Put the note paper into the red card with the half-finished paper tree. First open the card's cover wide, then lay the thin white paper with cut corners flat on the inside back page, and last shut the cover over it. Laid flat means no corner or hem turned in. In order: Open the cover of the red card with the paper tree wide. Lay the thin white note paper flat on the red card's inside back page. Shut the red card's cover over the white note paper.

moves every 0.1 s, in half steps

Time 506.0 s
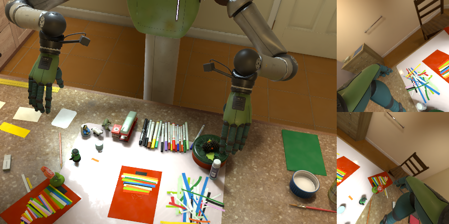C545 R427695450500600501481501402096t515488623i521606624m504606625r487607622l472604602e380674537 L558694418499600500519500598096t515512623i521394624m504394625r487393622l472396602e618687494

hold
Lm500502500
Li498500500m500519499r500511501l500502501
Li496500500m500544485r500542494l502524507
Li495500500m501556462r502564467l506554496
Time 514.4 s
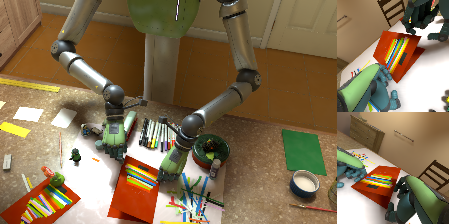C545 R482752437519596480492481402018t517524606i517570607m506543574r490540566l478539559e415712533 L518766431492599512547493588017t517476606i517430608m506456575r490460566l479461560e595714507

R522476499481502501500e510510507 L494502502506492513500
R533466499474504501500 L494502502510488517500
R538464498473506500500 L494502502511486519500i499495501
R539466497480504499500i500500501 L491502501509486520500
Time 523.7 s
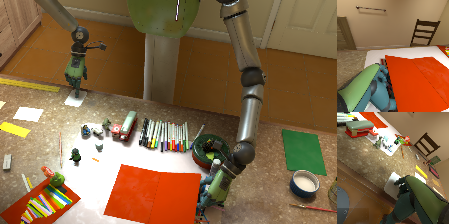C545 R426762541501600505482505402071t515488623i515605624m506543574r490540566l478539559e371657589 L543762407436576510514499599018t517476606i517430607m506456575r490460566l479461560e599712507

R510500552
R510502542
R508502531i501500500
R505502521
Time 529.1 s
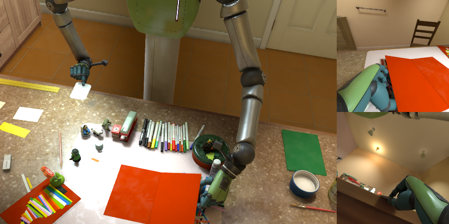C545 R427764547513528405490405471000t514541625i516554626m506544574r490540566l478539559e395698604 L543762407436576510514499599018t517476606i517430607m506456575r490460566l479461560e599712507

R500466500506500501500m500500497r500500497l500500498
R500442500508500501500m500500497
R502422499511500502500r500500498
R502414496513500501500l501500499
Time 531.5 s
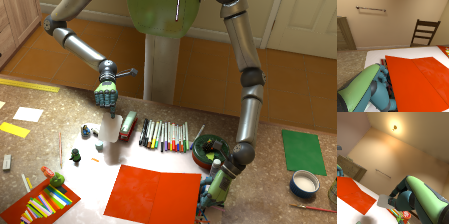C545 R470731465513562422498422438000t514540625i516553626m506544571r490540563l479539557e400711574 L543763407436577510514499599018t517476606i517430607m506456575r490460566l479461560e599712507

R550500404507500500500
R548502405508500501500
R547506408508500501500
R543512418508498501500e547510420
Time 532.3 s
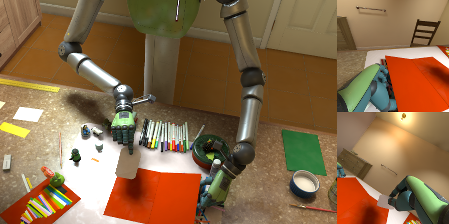C545 R488737431513570430499430429000t514540625i516553626m506544571r490540563l479539557e420718541 L543763407436577510514499599018t517476606i517430607m506456575r490460566l479461560e599712507

R527532449508500501500e539498455
R523528459507500503500
R514520471506500501500
R505508487
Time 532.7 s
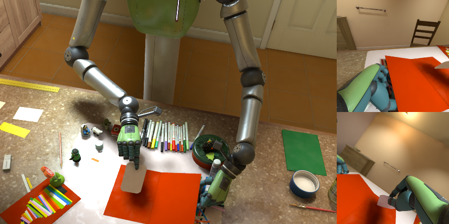C545 R493743422512574434500433426000t514540625i516553626m506544571r490540563l479539557e427718533 L543763407436577510514499599018t517476606i517430607m506456575r490460566l479461560e599712507

R502502496
hold
hold
hold
R498514501
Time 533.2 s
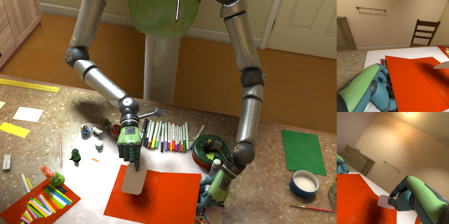C545 R493743421512574434500434425000t514540625i516553626m506544571r490540563l479539557e428718533 L543762407436577510514499599018t517476606i517430607m506456575r490460566l479461560e599712507

R500528500
R500536500
R500540500
R500540500503500500500e510504500
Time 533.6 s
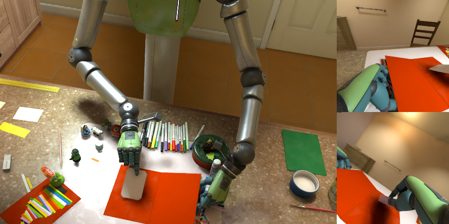C545 R493749421512574434500434425000t514540625i516553626m506544571r490540563l479539557e431720535 L543763407436576510514499599018t517476606i517430607m506456575r490460566l479461560e599712507

R502536499506500501500
R499528498508500501500
R500522500510500503500
R499512498507500503500t501498499i500501500m500500501r500500501
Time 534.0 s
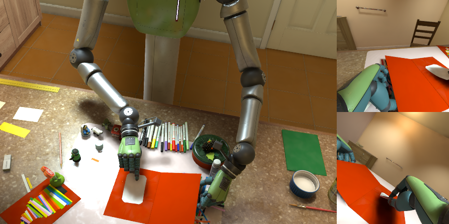C545 R493757421511578438501438422000t514540625i516553626m506544571r490540563l479539557e432720534 L543762407436577510514499599018t517476606i517430607m506456575r490460566l479461560e599712507

Rt501487500i499513501m500500502r500500502l500500502
Rt501480500i499522500m500500503
Rt500481500m500500503r500500502
Rr500500502l500500502
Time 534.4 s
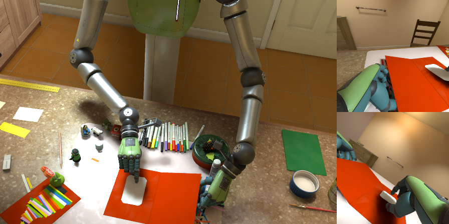C545 R493757421511579439501439421019t515523625i516571626m506544573r490540565l479539558e432719533 L543763407436577510514499599018t517476606i517430607m506456575r490460566l479461560e599712507

Rl500500501
hold
hold
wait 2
R500500500503500500500
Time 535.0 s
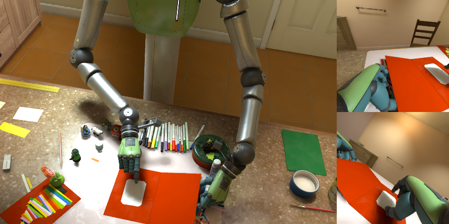C545 R493757421511579439501439421026t515519625i515575626m506544574r490540566l479539560e432719533 L543763407436577510514499599018t517476606i517430607m506456575r490460566l479461560e599712507

R500498500506500501500
R502496499506500501500
R500498500508500501500
R500498503508500501500
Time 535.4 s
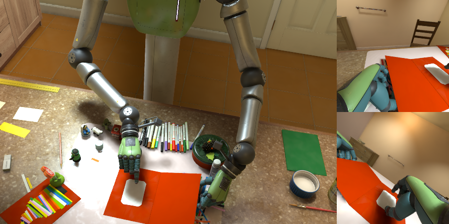C545 R493757421510581443501443418026t515519625i515575626m506544574r490540566l479539560e431718531 L543762407436576510514499599018t517476606i517430607m506456575r490460566l479461560e599712507

R500496503508500501500
R500496507507500503500
R498498511506500501500
R497498517
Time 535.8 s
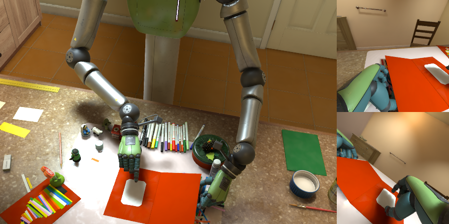C545 R493756423509584447502447415026t515519625i515575626m506544574r490540566l479539560e429717531 L543763407436576510514499599018t517476606i517430607m506456575r490460566l479461560e599712507

R497498517
R496498515
R498498511
hold
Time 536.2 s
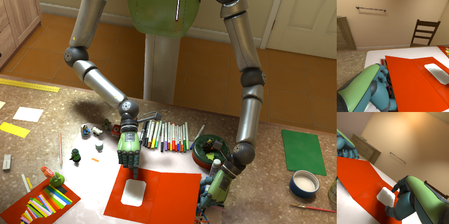C545 R492756426510585448502447415026t515519625i515575626m506544574r490540566l479539560e427718533 L543762407436576510514499599018t517476606i517430607m506456575r490460566l479461560e599712507

R501500502
hold
hold
R491500501501508494500
R483500504504516488500
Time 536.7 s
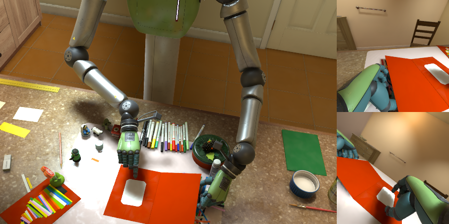C545 R492756426510585448499447415026t515519625i515575626m506544574r490540566l479539560e428718534 L543763407436576510514499599018t517476606i517430607m506456575r490460566l479461560e599712507

R477500506506522481500
R472500505507528478500e505510518
R469498508505530477500
R469498508505530477500
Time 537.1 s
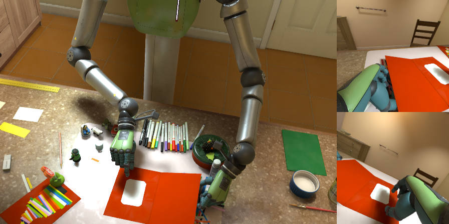C545 R486756428513585449475453415026t515519625i515575626m506544574r490540566l479539560e429721538 L543763407436576510514499599018t517476606i517430607m506456575r490460566l479461560e599712507

R469500508507530475500
R469502508505528477500
R475506506505524482500
R483510504504518488500
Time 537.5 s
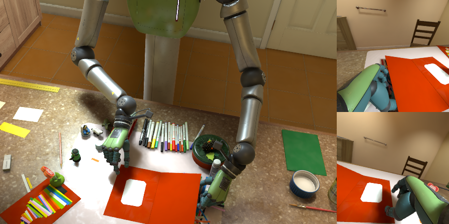C545 R480756429517585449451463421026t515519625i515575626m506544574r490540566l479539560e432723542 L543762407436576510514499599018t517476606i517430607m506456575r490460566l479461560e599712507

R491516501503510493500 L496496501500506500500
R496518501 L491488504500512500500
R500512500 L489478505499510498500
L486468505
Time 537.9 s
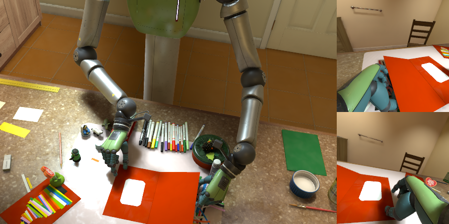C545 R479759430518585450447465423026t515519625i515575626m506544574r490540566l479539560e434724543 L541760407437577513520500598018t517476606i517430607m506456575r490460566l479461560e600712506

L479456505499500496500
L472450505500500493500
L463448507499500491500
L455448510499500491500
